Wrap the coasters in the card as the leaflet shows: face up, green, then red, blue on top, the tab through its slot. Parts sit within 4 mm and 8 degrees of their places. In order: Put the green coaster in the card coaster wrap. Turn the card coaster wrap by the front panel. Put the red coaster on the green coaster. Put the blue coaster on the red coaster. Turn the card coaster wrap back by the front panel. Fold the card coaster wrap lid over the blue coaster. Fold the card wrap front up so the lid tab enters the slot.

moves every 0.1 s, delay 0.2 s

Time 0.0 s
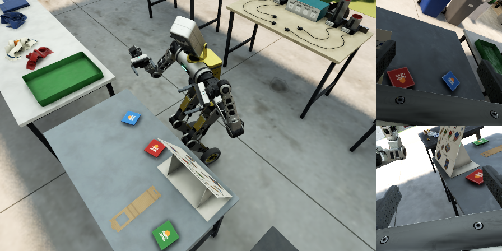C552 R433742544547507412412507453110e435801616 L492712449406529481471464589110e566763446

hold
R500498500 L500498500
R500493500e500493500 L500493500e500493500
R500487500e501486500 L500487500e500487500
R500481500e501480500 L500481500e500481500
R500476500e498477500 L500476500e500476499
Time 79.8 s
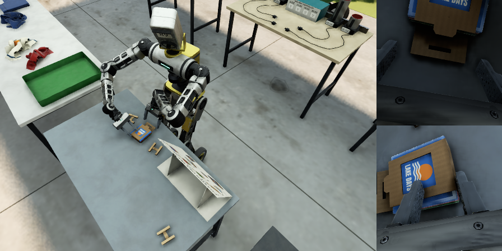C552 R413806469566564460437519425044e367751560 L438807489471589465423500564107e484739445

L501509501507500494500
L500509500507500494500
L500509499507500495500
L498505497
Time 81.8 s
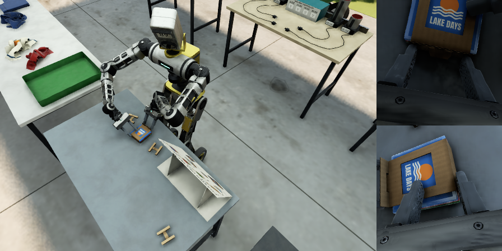C552 R412806469565564460436518425044e366751560 L433807483462580454423501564058e482738446

R487470508496500505500 L511478514
R481469517494500509540 L511472513500500501540e491482501
R480471520493500510540 L510471512500500500540e486472503
R482476519494500509540 L508476510500500500540e487472503
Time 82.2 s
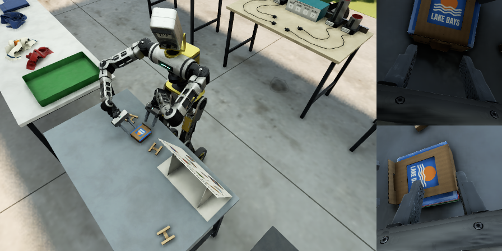C552 R410799471563566459436515425044e364746563 L436801486462580454423500564058e480737447

R490486511497499505540 L505486506500500500519
R497495504499499502540
R500499500500500500540
R499500500500500500533
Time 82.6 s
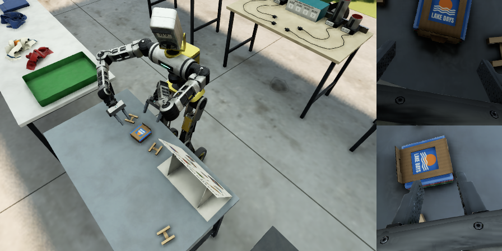C552 R403789478555569453435500424046e360739574 L439791491461580454423500564110e476727448

hold
hold
hold
hold
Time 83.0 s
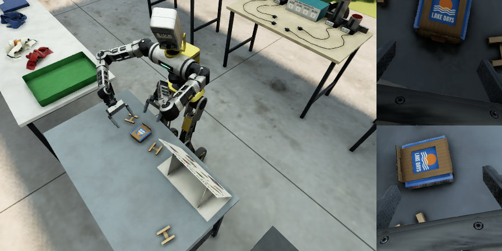C552 R403788478555570454435500424110e360739574 L439791491461580454423500564110e476727448

hold
hold
hold
hold
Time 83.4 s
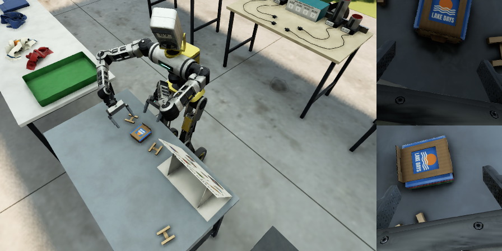C552 R403788478555570454435500424110e360739574 L439791491461580454423500564110e476727448

hold
hold
